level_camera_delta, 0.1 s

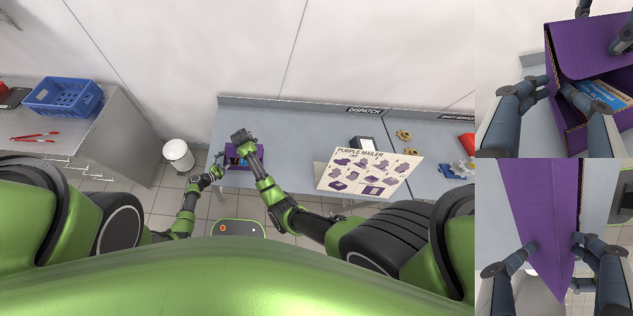R 19 794 450, 0 100 2, -5 2 -100, 54, tips 0 -36 145, 12 35 146, -12 35 146. L -77 846 436, 33 8 94, 91 24 -34, 15, tips 0 17 145, 12 -15 146, -12 -14 146. Base. Camera 962, 0 90 44, 100 0 0

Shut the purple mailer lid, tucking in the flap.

R501501501500500500498t500500500i500497500m500498500 L500500500500500500503t500501500i500499500m500498501 B500500500
